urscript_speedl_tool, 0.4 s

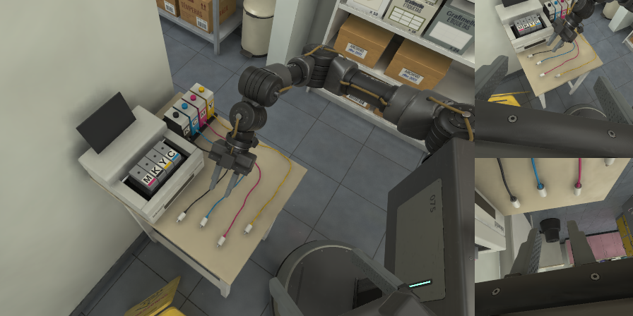R -14 776 332, -32 73 -61, 89 0 -46, 34. L 120 413 62, -34 61 71, 93 14 33, 110. Camera 902, 3 88 48, 100 -4 0

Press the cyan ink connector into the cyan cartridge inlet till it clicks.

speedl(in_tool([0.057, -0.014, 0.073, 0.01, -0.01, 0.03]), a=5) # right
rq_move(176) # right
speedl(in_tool([0.000, 0.000, 0.000, 0.00, 0.00, 0.00]), a=5) # left
rq_move(0) # left
